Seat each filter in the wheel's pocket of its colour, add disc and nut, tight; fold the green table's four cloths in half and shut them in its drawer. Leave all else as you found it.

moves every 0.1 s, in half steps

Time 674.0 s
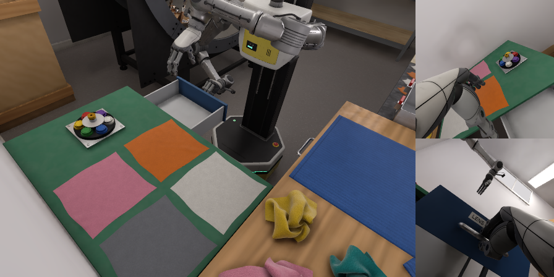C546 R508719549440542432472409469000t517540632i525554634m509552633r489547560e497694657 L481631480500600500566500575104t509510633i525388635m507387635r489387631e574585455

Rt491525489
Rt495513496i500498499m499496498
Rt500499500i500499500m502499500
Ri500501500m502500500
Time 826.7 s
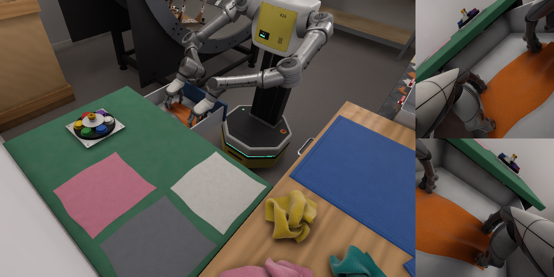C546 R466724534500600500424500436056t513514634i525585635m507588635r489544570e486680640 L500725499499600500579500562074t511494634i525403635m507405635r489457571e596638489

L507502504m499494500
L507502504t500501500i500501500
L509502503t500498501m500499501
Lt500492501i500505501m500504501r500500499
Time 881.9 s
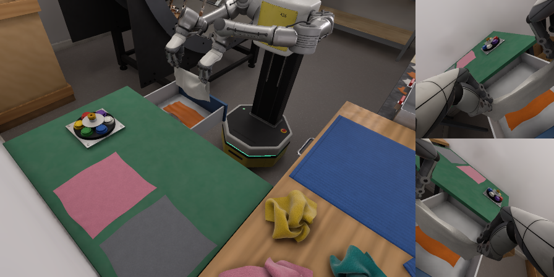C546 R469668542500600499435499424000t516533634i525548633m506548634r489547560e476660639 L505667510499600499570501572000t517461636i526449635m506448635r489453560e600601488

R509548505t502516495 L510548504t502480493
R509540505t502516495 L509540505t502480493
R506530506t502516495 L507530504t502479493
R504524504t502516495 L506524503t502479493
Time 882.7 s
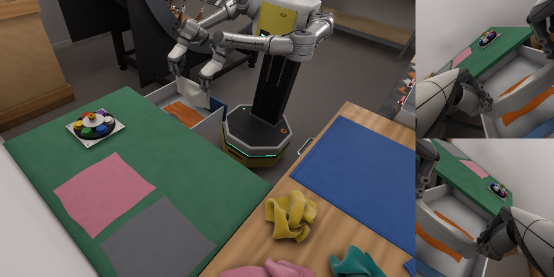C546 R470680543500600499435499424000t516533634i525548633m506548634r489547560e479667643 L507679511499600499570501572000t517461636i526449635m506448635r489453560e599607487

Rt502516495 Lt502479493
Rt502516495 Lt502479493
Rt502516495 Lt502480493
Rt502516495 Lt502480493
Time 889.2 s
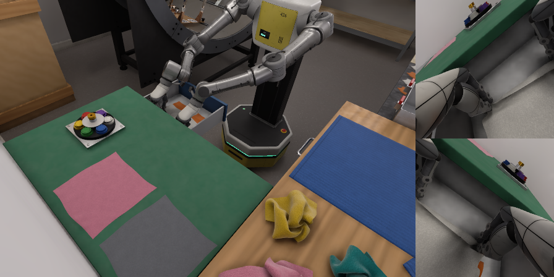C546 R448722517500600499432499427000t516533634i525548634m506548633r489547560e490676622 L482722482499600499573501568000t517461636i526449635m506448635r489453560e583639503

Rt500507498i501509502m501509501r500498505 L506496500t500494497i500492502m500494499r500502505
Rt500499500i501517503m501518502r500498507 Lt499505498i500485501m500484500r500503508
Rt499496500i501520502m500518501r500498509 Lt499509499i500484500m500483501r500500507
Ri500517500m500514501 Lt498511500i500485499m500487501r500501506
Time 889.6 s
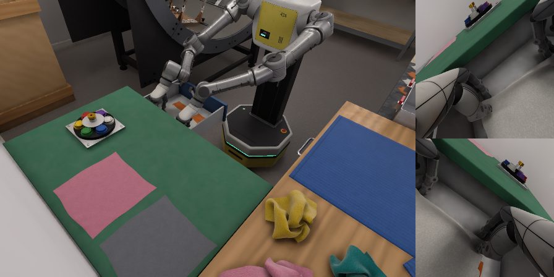C546 R447722517500600499432499427017t516532634i526565636m507566635r489544569e490676622 L482722482499600499573501568017t516466634i526435635m507432635r489455568e583639503

Ri500509499r500499504 Li500492499m500495500
Rt500499500 Lt500502500i500497500m500499500
hold
R501496499499500501500 L503498500499500501500
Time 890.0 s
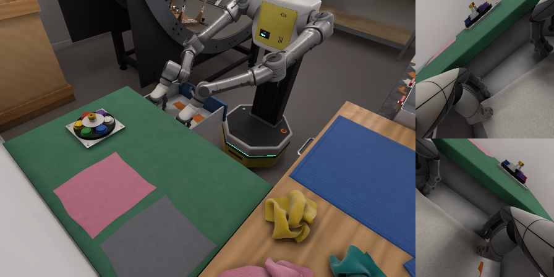C546 R448722517500600499432499427024t515530634i525571635m507571635r489543571e489676622 L482722482499600499573501568024t515470634i526430635m507429635r489457571e583639503

R500496497496500504500 L501498499497500503500
R497496494494500506500 L498496496494500506500
R494496492492500509500 L497494494492500509500
R494496492490500510500 L497494494490500510500
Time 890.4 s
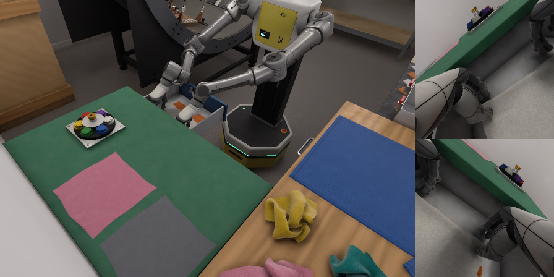C546 R446722515495600495432493427024t515530634i525571635m507571635r489543571e490677622 L481722481495600495573508568024t515470634i526430635m507429635r489457571e583639502

R495496490490500510500 L497496494492500512500
R494496492490500510500 L497496494493500510500
R494498492490500507500 L497496494492500509500
R497498494492500506500 L498496496493500507500
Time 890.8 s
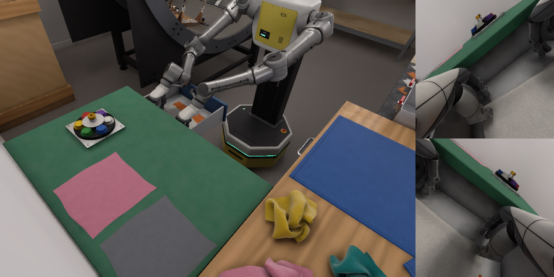C546 R444722513489599488433484428024t515530634i525571635m507571635r489543571e491679623 L479721479488599489572516567024t515470634i526430635m507429635r489457571e584638502

hold
hold
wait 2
R503498500
R503498497
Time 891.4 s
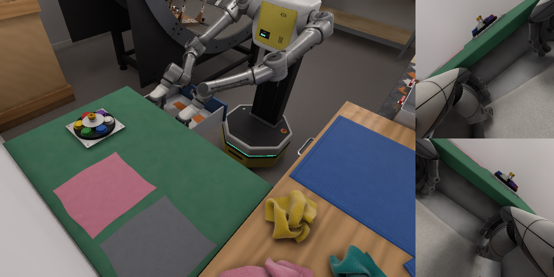C546 R444722513488598487433482428024t515530634i525571635m507571635r489543571e492680623 L479721479487598488572517567024t515470634i526430635m507429635r489457571e584638502

hold
hold
hold
R504492504e493494499 L507492504
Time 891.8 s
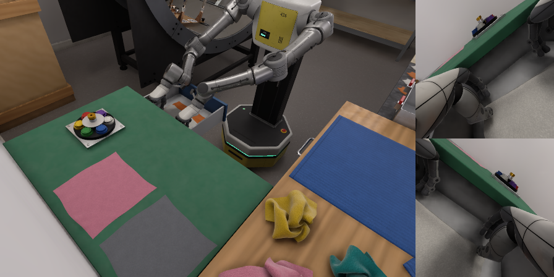C546 R444722513488598487433482428024t515530634i525571635m507571635r489543571e492679623 L479721479487598488572517567024t515470634i526430635m507429635r489457571e584638502

R507486507 L510488507
R512476511 L516478512
R516466515 L517470519
R522460521 L523460525
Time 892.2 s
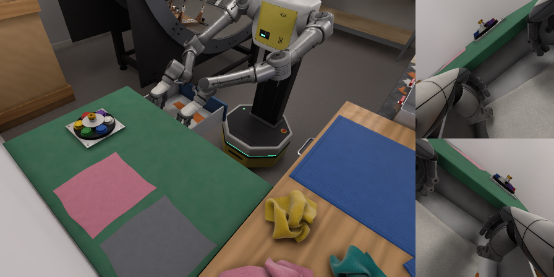C546 R446716515488598487433482428024t515530634i525571635m507571635r489543571e490679626 L482717482487598488572518567024t515470634i526430635m507429635r489457571e586635498

R525456523 L528456526
R520450522503500500500 L525452523503500497500
R516446515506498497500t500499500i500501500 L519448521504498496500i500499500m500499500
R510444510506498494500 L513446512506498494500
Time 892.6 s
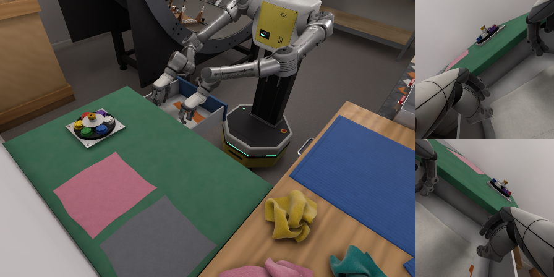C546 R450707519489599488433484427025t515530634i526571635m507571635r489543571e488677630 L486707486488599489572516568025t515470634i526429635m507429635r489457571e590627494

R506442506507496493500t500498500i500502500m500502500 L510442507507498493500t500502500i500498500m500498500
R506440503507496493500i500502500 L507440504508498491500i500498500m500498500
R506438503508496494500 L506438506508496491500
R506440506508498494500t500497500i500503500m500503500e477458484 L507440504507496493500t500503500i500497500m500497500
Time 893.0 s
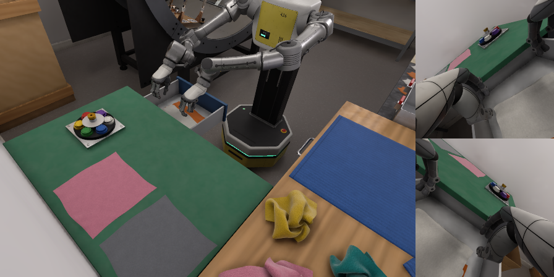C546 R451695520494600493434491425028t515529634i526573635m507573635r489543571e484671628 L487695487494600494571509570029t515472634i526427635m507427635r489457571e591620492

R506442506508498494500t500498500i500501500m500502500 L506442506507498493500t500502500i500498500m500498500
R506448506507498493500t499496500i500503500m500503500 L506448506507498493500t499503500i500497500m500497500
R506456503506496494500t500498500i500501500 L506454503506498494500m500499500
R504466501504498496500t499496500i500504500m500504500 L506468503504498496500t499504500i500496500m500497500
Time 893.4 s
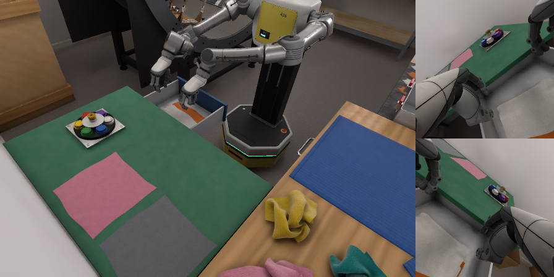C546 R452686521498600497436497424035t514525634i526576635m507576635r489543571e480664626 L488685488498600498570503571035t514475634i526424635m507424635r489457571e591614492

R504478501 L504478501
R503488500501500499500t500498500 Lt500502500i500498500
R501494501 L503494500
hold
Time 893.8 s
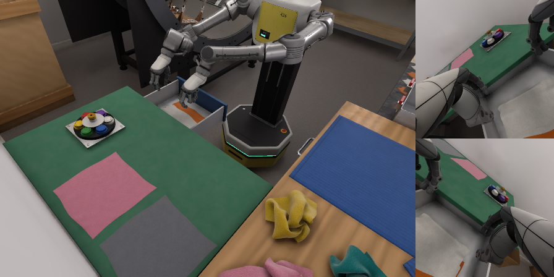C546 R452684521499600498435498424040t514523634i526579635m507579635r489543571e479662626 L488684489499600499570502572040t514477634i526421635m507422635r489457571e591612492

hold
hold
R505494489 L507496490
R509490476 L509492476
R517484453 L516486454
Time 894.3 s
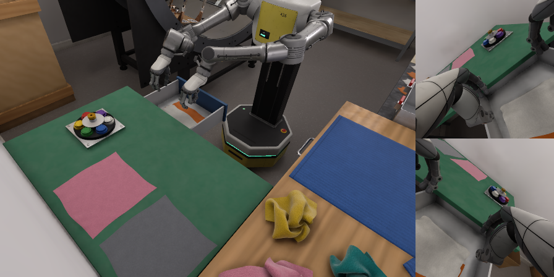C546 R453683518499600498435498424040t514523634i526579635m507579635r489543571e480661623 L489683485499600499570502572040t514477634i526421635m507422635r489457571e592612491

R522482436 L521482437
R522478427 L524478429
R524478429 L524478429
R524476429 L522478427
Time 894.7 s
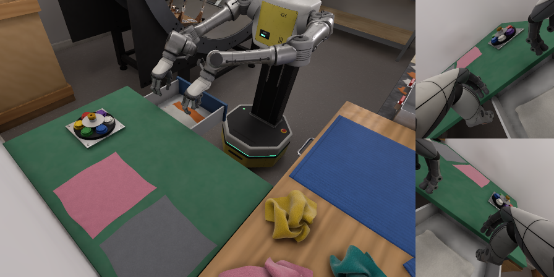C546 R457679503500600499435499424040t514523634i526579635m507579635r489543571e483657609 L493679471499600499570502571040t514477634i526421635m507422635r489457571e598612487

R524478429 L522478430
R524478429 L524478429
R524478431 L522480433
R518482446 L518484446
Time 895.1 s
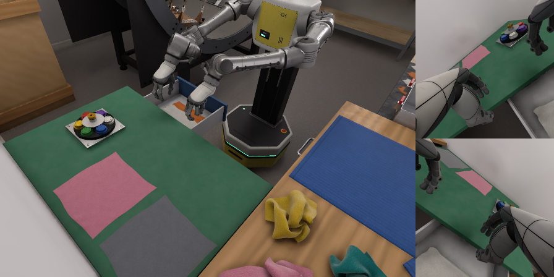C546 R461675489500600499435499424040t514523634i526579635m507579635r489543571e488651595 L498675456499600499570501572040t514477634i526421635m507422635r489457571e602612485

R513488466 L513488466
R505492486 L505492486
hold
hold
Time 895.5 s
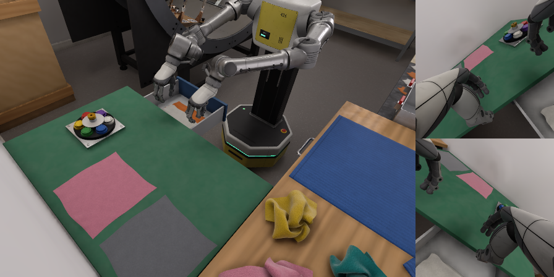C546 R462674485499600499435498424040t514523634i526579635m507579635r489543571e491649590 L498674453499600499570502571040t514477634i526421635m507422635r489457571e603612484

hold
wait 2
L502498504
hold
L500498503
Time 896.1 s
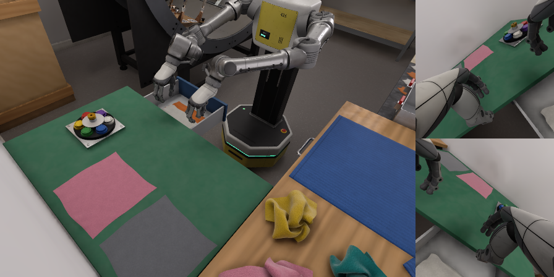C546 R462674485499600498435498424040t514523634i526579635m507579635r489543571e491649591 L498674453499600499570502572040t514477634i526421635m507422635r489457571e603612484

L500498503
hold
hold
B501500500
B504501500
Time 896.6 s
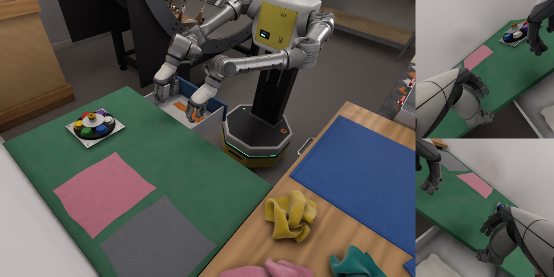C546 R462674485499600498435498424040t514523634i526579635m507579635r489543571e490649591 L498674453499600499570502572040t514477634i526421635m507422635r489457571e603612484

B509502500
B515502500
B520503500
B525504500
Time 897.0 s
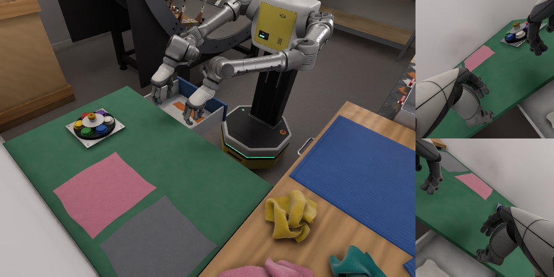C546 R459674481499600498435498424040t514523634i526579635m507579635r489543571e488649586 L495674448499600499570502572040t514477634i526421635m507422635r489457571e600612480

B529505499
B533506500
B537507500
B541507500
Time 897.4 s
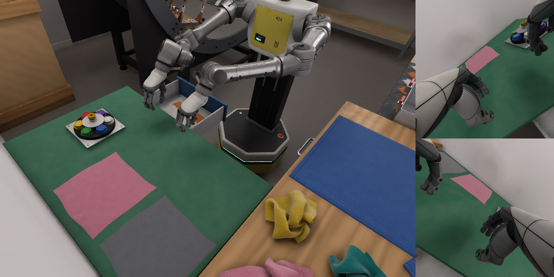C546 R452674469499600498435498424040t514523634i526579635m507579635r489543571e481649574 L488674437499600499570502572040t514477634i526421635m507422635r489457571e593612468

B545508499
B547508499
B549509499
B551509500
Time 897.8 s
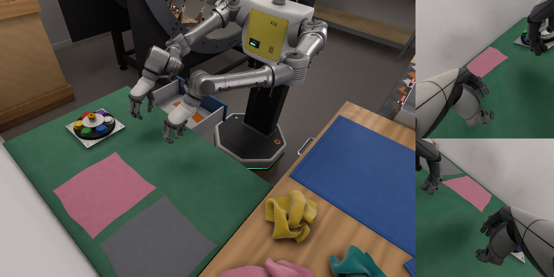C546 R443674455499600498435498424040t514523634i526579635m507579635r489543571e470649558 L479674423499600499570502571040t514477634i526421635m507422635r489457571e582612452

B553509500
B553509500
B553509499
B552509499
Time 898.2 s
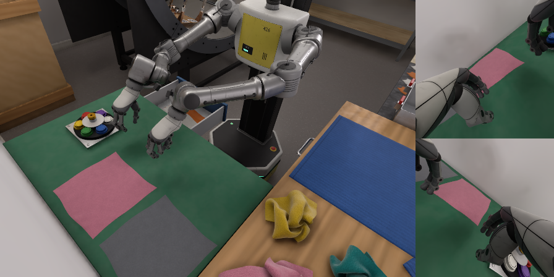C546 R429674434499600498435498424040t514523634i526579635m507579635r489543571e458649540 L465674402499600499570502571040t514477634i526421635m507422635r489457571e570612433

B552509500
B550509500
B549509500
B546508499
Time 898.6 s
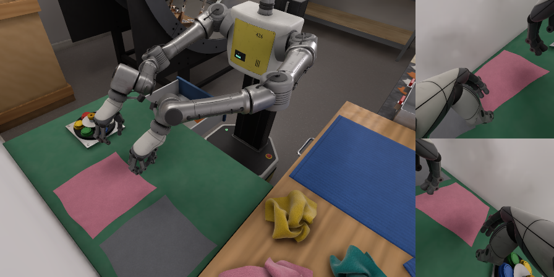C546 R418674416499600498435498424040t514523634i526579635m507579635r489543571e447649522 L454674384499600499570502571040t514477634i526421635m507422635r489457571e559612415

B543507499
B540507500
B537506500
B533506500
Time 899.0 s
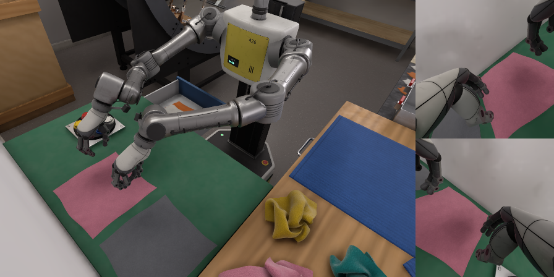C546 R409674402499600498435498424040t514523634i526579635m507579635r489543571e438649507 L445674370499600499570502571040t514477634i526421635m507422635r489457571e550612400

B528505500
B524504500
B519503500
B513502500
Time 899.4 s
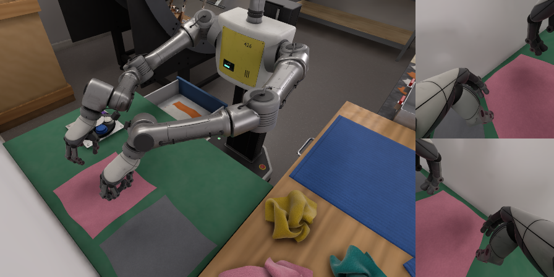C546 R403674393499600498435498424040t514523634i526579635m507579635r489543571e432649499 L439674361499600499570502571040t514477634i526421635m507422635r489457571e544612391

B508502499
hold
hold
hold
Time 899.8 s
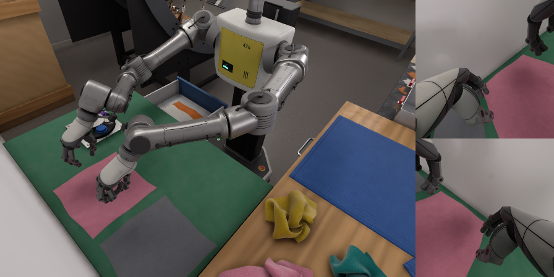C546 R402674392499600498435498424040t514523634i526579635m507579635r489543571e431649497 L438674359499600499570502571040t514477634i526421635m507422635r489457571e543612390

hold
hold
R500506500 L501508501
R500516500 L503516500
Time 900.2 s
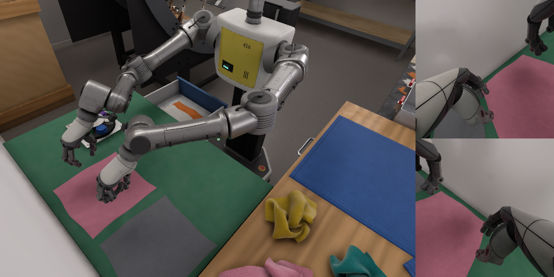C546 R402675392499600498435498424040t514523634i526579635m507579635r489543571e432649497 L438675359499600499570502571040t514477634i526421635m507422635r489457571e543612390

R500532497 L503532497
R498544496 L501544496500498500500
R498552493500498500500 L501554496
R500550494 L500550494
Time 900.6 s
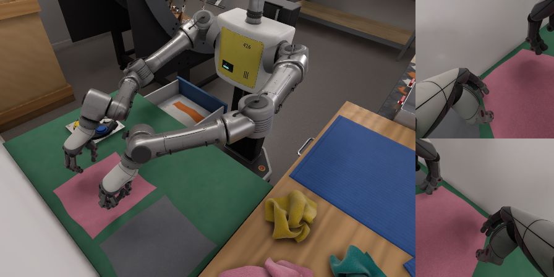C546 R401683390499600499435499424040t514523634i526579635m507579635r489543571e434653496 L438683358499600499570501572040t514477634i526421635m507422635r489457571e542617390

R500538497 L501538496
R500526500 L501524499
R501514501 L503514500
R503510500 L503510503
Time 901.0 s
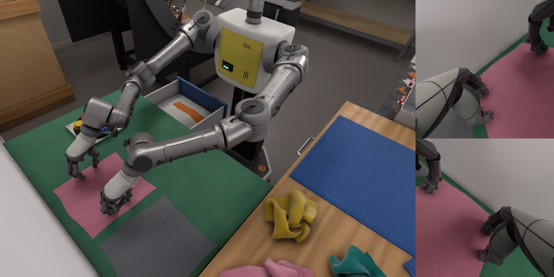C546 R401690390499600499436499424040t514523634i526579635m507579635r489543571e435655496 L438689357499600499570501572040t514477634i526421635m507422635r489457571e541621391

R501506501 L503506503
R501504501 L503504503
L503502503
R501502501
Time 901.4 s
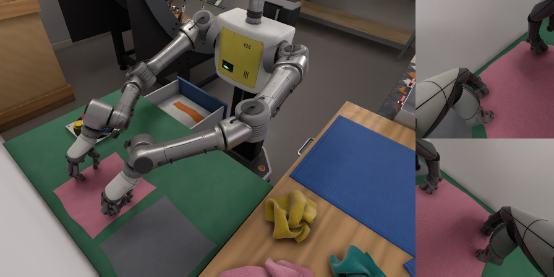C546 R401691390499600499436498424040t514523634i526579635m507579635r489543571e435656496 L438691357499600499570502572039t514477634i526421635m507422635r489457571e541622391

L501502501
hold
hold
Rt501503500i500497500m500496500 L500502500t500497500i500503500m500504500
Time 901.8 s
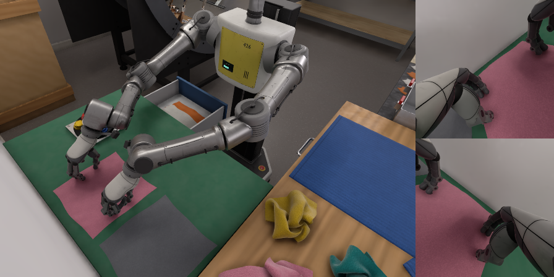C546 R401691389499600499436499424040t514523634i526579635m507579635r489543571e436656496 L438691357499600499570501572039t514477634i526421635m507422635r489457571e540622391

R499502499t501505500i500495500m500495500 L499502499t501495500i500505500m500505500
R497502497m500495500 L499502499t501495500m500505500
R497502497t500501500i500495500m500494500 L497502497t500498500i500505500m500505500
R497502497i500495500m500495500 L497502497t500499500i500505500m500505500
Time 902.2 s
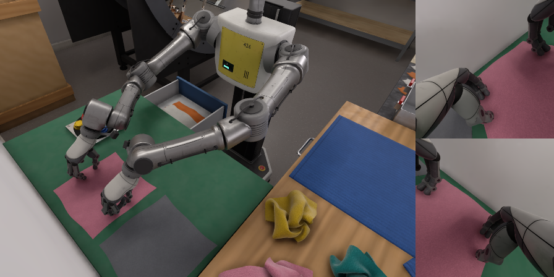C546 R401691389500600499436499424035t514522634i526573635m507573636r489543571e436655495 L438691357499600499570501572034t514478634i526427635m507427635r489457571e540622392

R496502496t500501500i500495500m500494500 L496502496i500505500m500505500
Ri500495500m500494500 Li500505500m500505500
R496502499i500495500m500494500 L498502496i500505500m500505500
R496502499i500495500m500494500 L498502496i500505500m500505500
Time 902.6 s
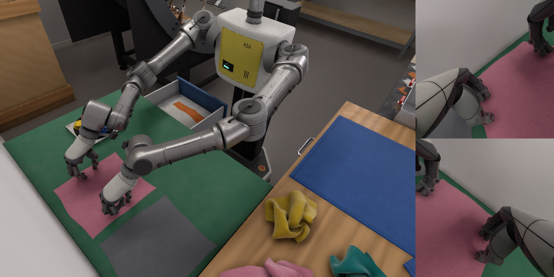C546 R400691388500600499436499424029t513520635i526566635m507565636r489543571e436654494 L437691356499600499570501572030t513481635i526434635m507435635r489457571e539623393

R494502497i500495500m500494500 L497502494i500505500m500505500
Ri500495500m500494500 L497502494i500505500m500505500
R497502497i500495500m500494500 Li500505500m500505500
R497502497i500495500m500494500 L497502497i500505500m500505500
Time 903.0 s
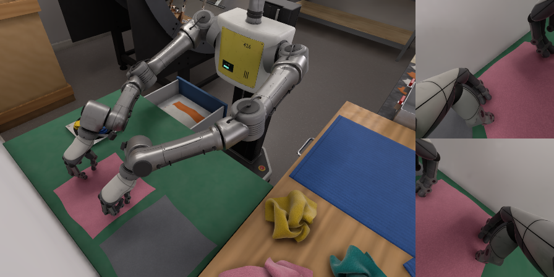C546 R399691387499600499436499424022t513520635i526560636m507558636r489543571e437654493 L436691355499600499570501572024t513481635i526440636m507441636r489457571e538623393

R497502497i500494500m500494500 L497502497i500505500m500506500
R497502497i500494500m500494500 L497502497i500506500m500506500
R499502499i500494499m499495499 L498502496i499506499m500506499
Rt501508499i499498499 Lt501492499i499502499m500502499
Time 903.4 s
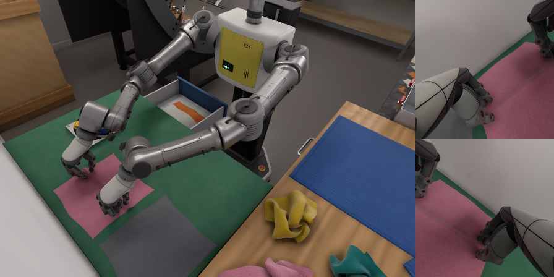C546 R399691386499600499436498424013t514523634i526553635m507552636r489543571e437653492 L435691354499600499570501572017t513481635i526447635m507448635r489457571e537623394

Rt501513498i499497498m499496497r500500497 Lt502487498i499502499m499503498r500500499
Rt502514498i499497499m500496498 Lt502483498i499503499m499503498r500500497
R500500500t501511498r500500497 Lt501486498i499503499
Rt500507499r500500497 Lt501490498i499503499m500503499r500500497
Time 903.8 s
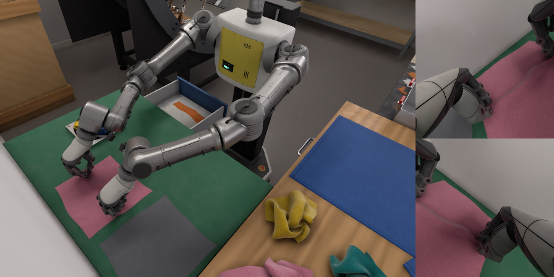C546 R399691387499600499436499424000t516533633i525550634m507548634r489543568e437653492 L435691354499600499570501572000t516467633i524450634m506451633r489457568e537624394

Rt500506499i499498499r500500497 Lt500493499i500502500r500500497
Rt500506499i499498499r500500497 Lt500495499i500502500m500502500r500500497
Rt500506499i500497499r500501497 Lt500496499i500502499r500500497
Rt500506499m499498499r500501497 L501498501t500496499i500502499r500499497
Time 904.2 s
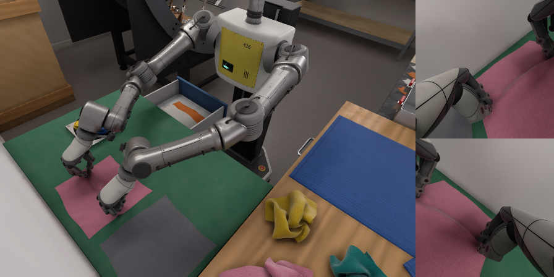C546 R399691386499600499436498424000t516534634i525550634m507549634r489544564e437653492 L435691354499600499570501572000t516464633i524452633m506453633r489456564e537624394

Rt500506499r500501497 Lt500496500r500499497
Rt500507499r500501497 Lt500496500r500499497
Rt500507498 Lr500499498
Rt500507498r500501499 Lt500496499
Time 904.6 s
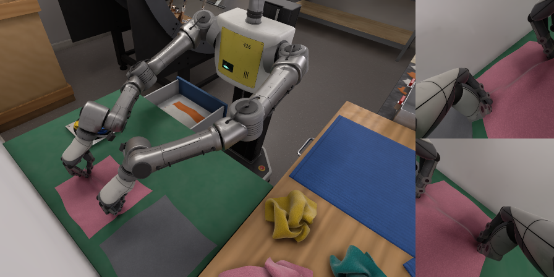C546 R399691386499600499436498424000t516534634i526549634m506549635r489546560e437653492 L435691354499600499570502572000t516463633i525452634m506453634r489454560e537623394

Rt500507498r500501499 Lt500496499r499498499
Rt500507498 Lt500496499
Rt500507498 Lt500496499
Rt500507498 L503494503t500496499
Rt500507498 L503488503t500496499
Rt500507498 L501484501t500498499i500497501m500496500r501501502
Rt500507498 L500482503t500497500i501494501m501492501r501501505
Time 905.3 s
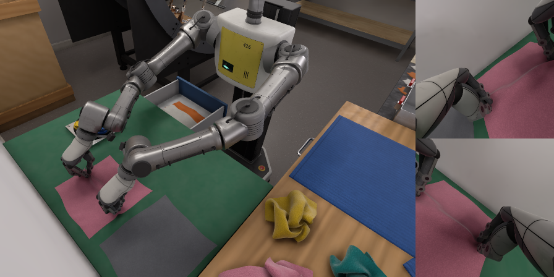C546 R399691386499600499436499424000t516534634i525549634m506549635r489546560e437653492 L435690354499600499570502572000t517462633i525451634m506451634r489453561e537622394

Rt500507498 L500486503t500500501i501487502m501486502r501504508
Rt500507498 L500490503501500499500t499505502i501483502m500484502r500501507
Rt500507498 Lt498509501i500484501m500485501r500501506
Rt500507498 Lt498511500i499487500m500487500
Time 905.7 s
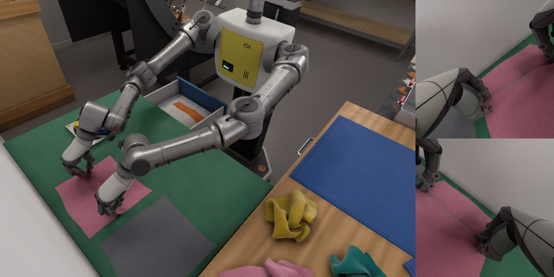C546 R399691386499600499436499424000t516534634i525549634m506549634r489546560e437653493 L435688354500600500570501572016t516466635i526433636m507434635r489456569e536622394

Rt500507498 Lt498511500i499489500m500488500
Rt500507498 Li500492500
Rt500507498 L503496503
Rt500507498
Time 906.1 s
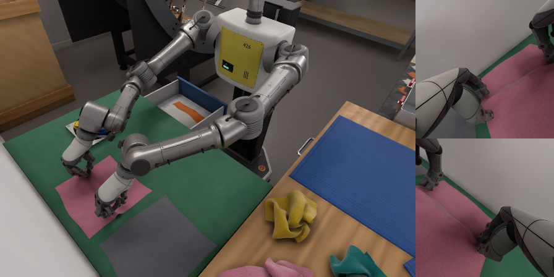C546 R399691386499600499436499424000t516534633i525549634m506549634r489546560e437653493 L435688354500600500570501572037t514476634i525423636m507422635r490456571e537622394

Rt500507498 L503498503
Rt500507498 L501502501
Rt500507498 L500508500
Rt500507498 L499510501
